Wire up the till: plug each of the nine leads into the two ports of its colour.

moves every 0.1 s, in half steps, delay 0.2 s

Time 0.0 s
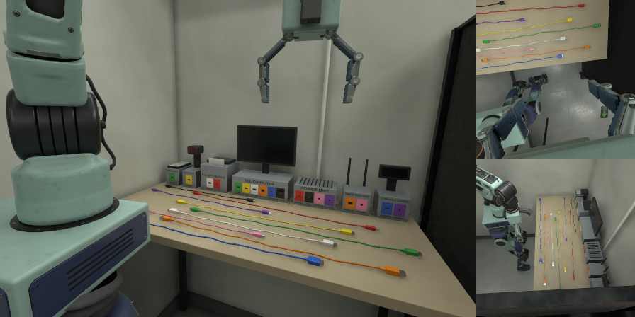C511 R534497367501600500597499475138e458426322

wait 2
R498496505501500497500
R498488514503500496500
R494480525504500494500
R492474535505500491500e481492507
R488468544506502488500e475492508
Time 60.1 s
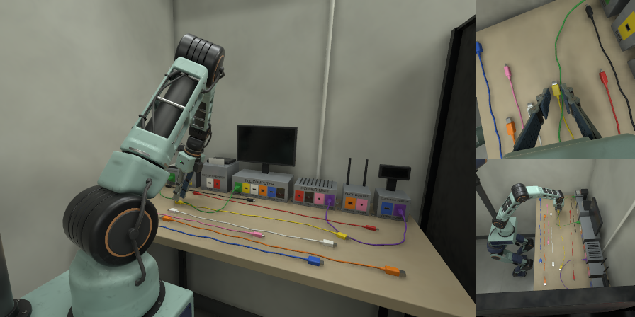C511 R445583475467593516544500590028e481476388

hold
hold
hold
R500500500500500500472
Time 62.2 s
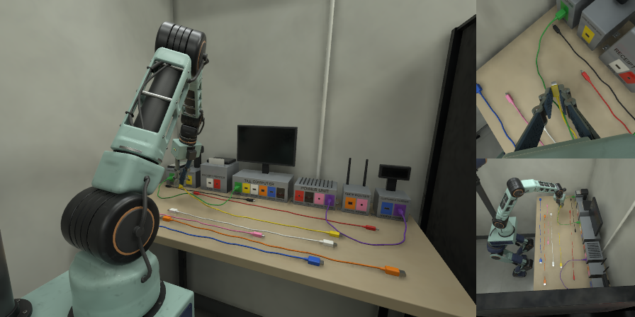C511 R443571484476593527576501565017e472471385

R489494541500550500500
R487496542500550500500
R487498542501552497500
R484498541501550497500
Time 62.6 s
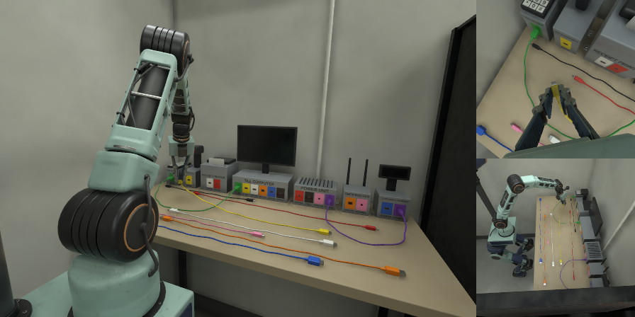C511 R441570493488593534595501532017e463471388

R485500543502550499500
R487508546500550500500
R491518546500548500500
R494526547502546499500
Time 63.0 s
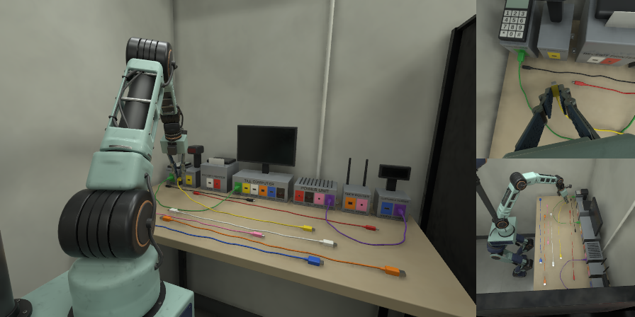C511 R438570502502594535600500495017e452475394

R499530545502536499500
R504530540503524501500
R507522532503512501500
R507510523
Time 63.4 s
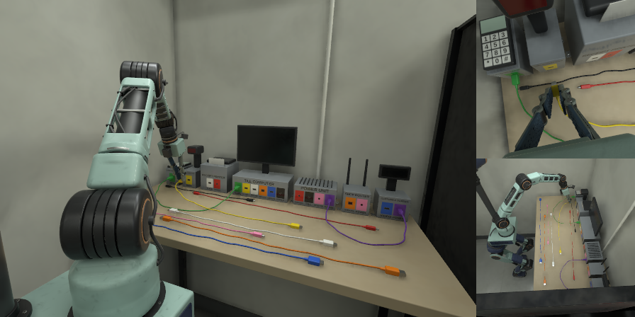C511 R437576512513594533594499465017e443484404

R504502513
hold
hold
hold
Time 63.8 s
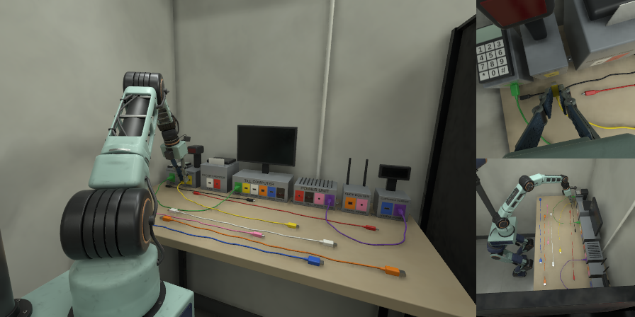C511 R438578516514593533593500462017e442490409

R504500505
R508500512500502500500
R509500518
R509500522
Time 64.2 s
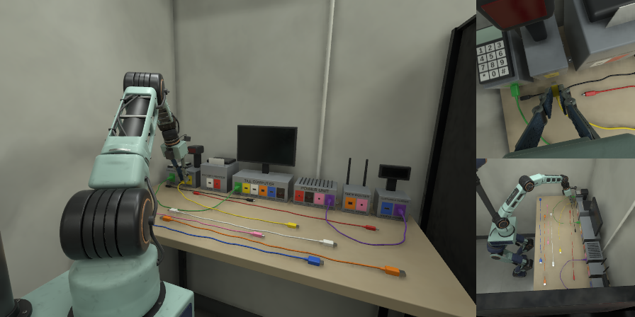C511 R439578517514593533593500462017e442490409

R509500522
R509502518
R509500518502500499500
R513500523505500497500
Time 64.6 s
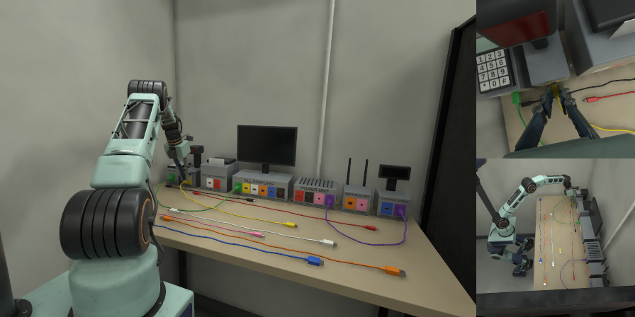C511 R441578521514594532592500461017e443494412

R515498526
R518498527508500498500
R515498522
hold
